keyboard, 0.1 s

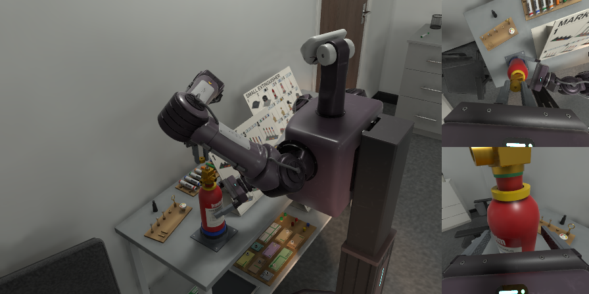R -94 934 1073, -88 34 -34, -36 -1 93, 110. L -114 739 1084, -1 100 0, 88 1 48, 23. Base. Camera 1084, -4 54 84, 100 7 0

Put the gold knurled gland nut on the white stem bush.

L> d4 r1 s3 q2 x10
